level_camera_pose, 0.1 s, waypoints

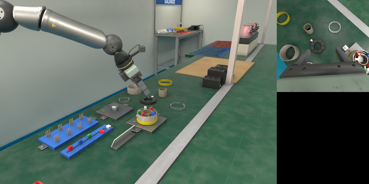R 14 308 807, 51 85 16, 32 -1 -95, 88. Base. Camera 386, -1 37 93, 100 1 0
R503577452551585516532499405088 B500500500

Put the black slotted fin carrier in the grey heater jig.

R509581460555582515527500404088
